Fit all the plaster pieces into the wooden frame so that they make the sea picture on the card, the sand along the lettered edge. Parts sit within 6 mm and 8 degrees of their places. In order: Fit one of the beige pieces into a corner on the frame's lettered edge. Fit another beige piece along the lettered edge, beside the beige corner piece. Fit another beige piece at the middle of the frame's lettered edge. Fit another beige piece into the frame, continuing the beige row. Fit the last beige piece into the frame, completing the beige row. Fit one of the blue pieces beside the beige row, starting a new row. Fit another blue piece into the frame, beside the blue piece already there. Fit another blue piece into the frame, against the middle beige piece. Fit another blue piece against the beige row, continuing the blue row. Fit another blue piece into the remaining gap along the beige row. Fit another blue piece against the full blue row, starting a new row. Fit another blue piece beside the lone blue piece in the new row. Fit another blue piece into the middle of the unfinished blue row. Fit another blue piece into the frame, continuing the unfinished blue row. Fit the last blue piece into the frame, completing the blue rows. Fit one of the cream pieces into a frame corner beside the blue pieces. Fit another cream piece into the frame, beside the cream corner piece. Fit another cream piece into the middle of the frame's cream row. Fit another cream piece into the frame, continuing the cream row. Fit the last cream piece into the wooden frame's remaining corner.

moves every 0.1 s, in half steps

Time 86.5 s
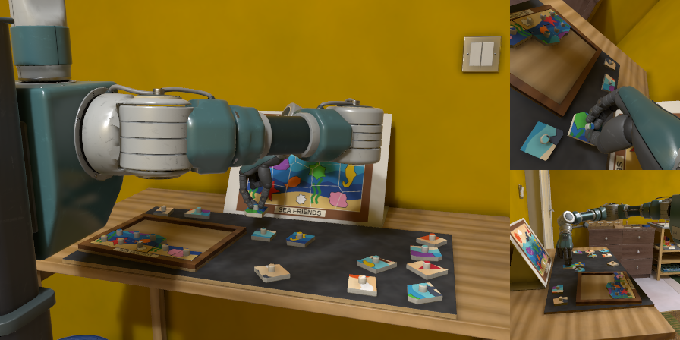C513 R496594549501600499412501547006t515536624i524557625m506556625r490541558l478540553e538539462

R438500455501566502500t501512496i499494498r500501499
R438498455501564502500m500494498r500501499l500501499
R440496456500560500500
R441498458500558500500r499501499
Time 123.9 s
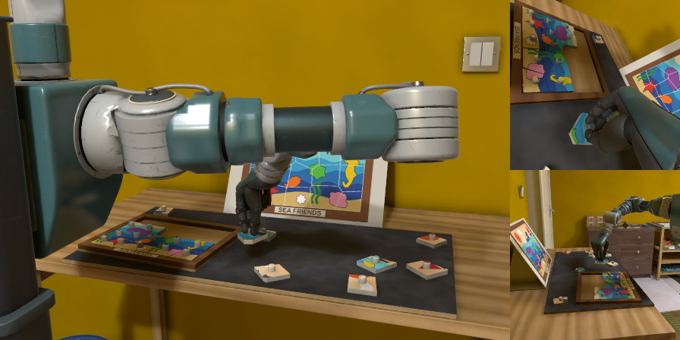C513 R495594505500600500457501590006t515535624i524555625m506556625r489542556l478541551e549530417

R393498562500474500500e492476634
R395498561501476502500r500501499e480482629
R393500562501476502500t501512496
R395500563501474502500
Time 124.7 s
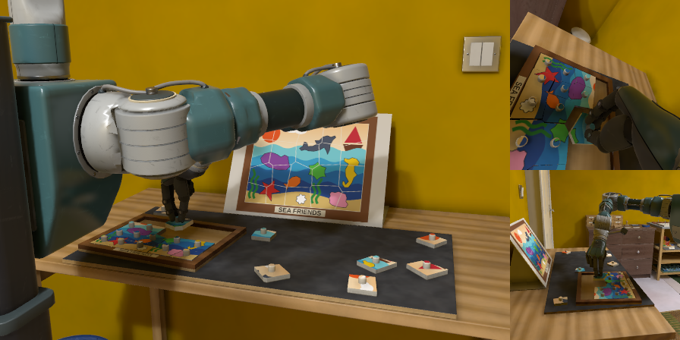C513 R451596532501600499428501569005t516536624i524555626m507556625r490543556l478541551e534525469

R467524519501492502500
R485516507
Rt500508498i499495498m499496498
R499500498502500499500
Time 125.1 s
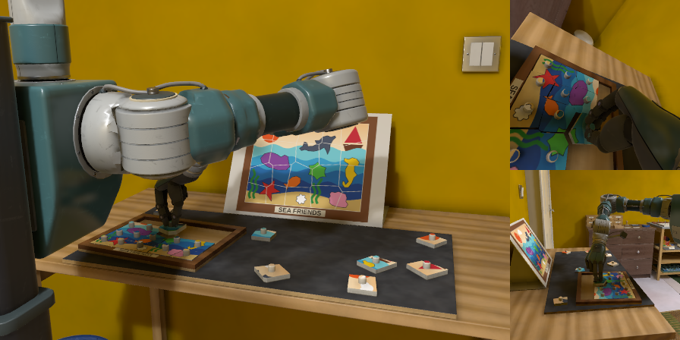C513 R448599534500600499426500567006t515535625i524555626m507556625r490543556l478541551e531527473

hold
Rt501509497
hold
R496498495500494500500
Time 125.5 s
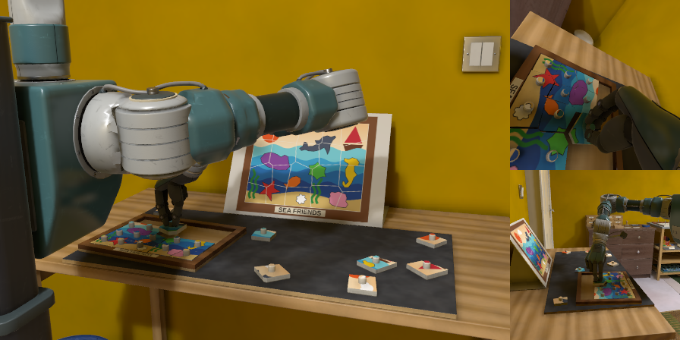C513 R449599534500600500426500567006t515535624i524555626m506556625r490543556l478541551e531527473

R493500495500490500500
R495502497500492500500
R496506498
R496510498
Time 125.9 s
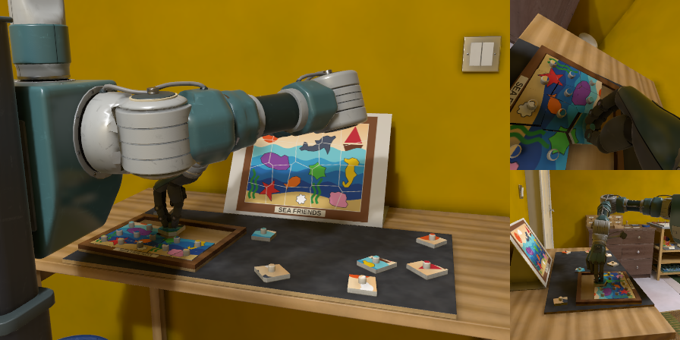C513 R448599533500600500422500563006t515535624i524555626m506556625r490543556l478541551e531528473

R496514498
R495514497
R495510497
R495506497
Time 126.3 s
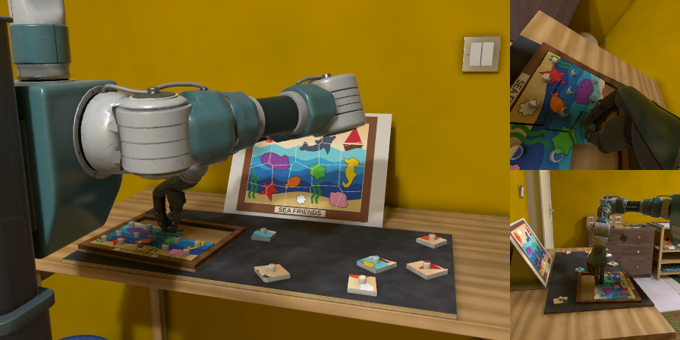C513 R448602533500600500422500563006t515535624i524555626m506556625r490543556l478541551e531529474

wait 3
Rt500504499i499498499m500498499
Rt499500500i500499500m500499500
Rt500499500i500501500m500501500
Rt500499500i500502500m500502500
Rt500498500i500503500m500503500
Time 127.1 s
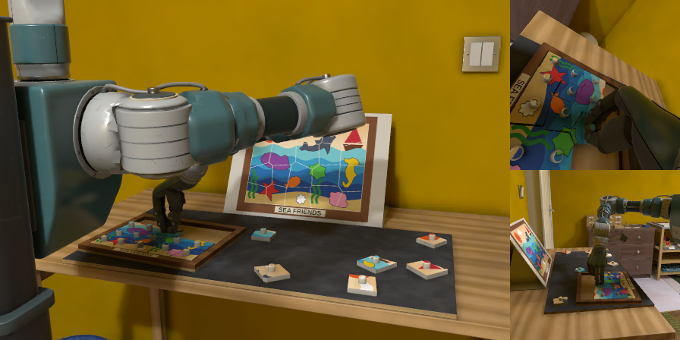C513 R447603533500600500422500563008t515533625i524556626m506557625r490543556l478541551e531529474

Rt500497500i500503500m500503500
Rt500492500i500510500m500509500r500498504l501499503
Rt500495500r500499503
Rr500498507l501498506
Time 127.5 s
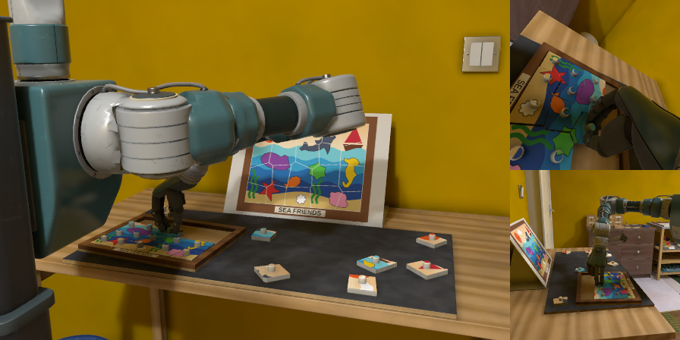C513 R447603533500600500422500563023t515527625i524565626m506565625r490542559l478541553e531529474

Rr500500504
Rr500500504l500500503
Rr500500502l500500502
Rr500500502
Rl500500502
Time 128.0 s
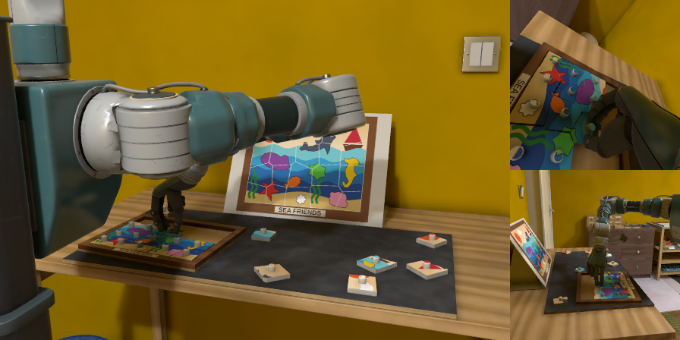C513 R447603533500600500422500563025t515527625i524567626m506567625r490541564l478539558e531529474

Rr500500501l501500501
Rr500499501l501500501
R499490498
R504472499500502500500r500499501
R527464499500510500500e517476476
